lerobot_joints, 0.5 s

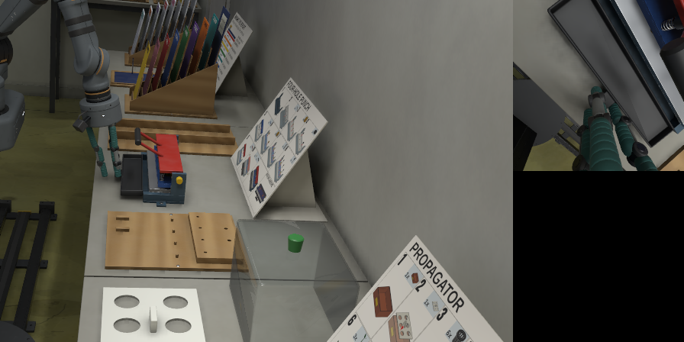R joints -90 115 31 127 26 15 -153, 395 34 17, 22 2 -98, 97 10 22, 29. Torso joints 711. Base. Camera 380 -1804 742, 20 91 -35, 98 -17 12
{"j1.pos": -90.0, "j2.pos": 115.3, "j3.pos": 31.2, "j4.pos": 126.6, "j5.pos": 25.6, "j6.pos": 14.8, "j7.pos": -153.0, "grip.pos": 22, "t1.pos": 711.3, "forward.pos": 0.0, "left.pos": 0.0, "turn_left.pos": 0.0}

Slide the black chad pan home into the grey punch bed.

{"j1.pos": -88.9, "j2.pos": 113.7, "j3.pos": 31.2, "j4.pos": 126.5, "j5.pos": 24.7, "j6.pos": 14.5, "j7.pos": -151.7, "grip.pos": 15, "t1.pos": 711.3, "forward.pos": 0.0, "left.pos": 0.1, "turn_left.pos": 0.0}
